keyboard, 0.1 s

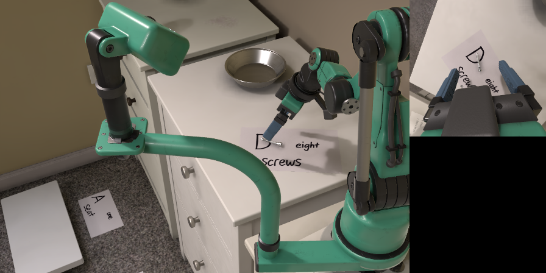R 107 645 748, -38 90 20, 49 0 87, 76. Camera 709, -4 67 74, 100 6 0

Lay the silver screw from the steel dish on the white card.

> d3 r12 s2
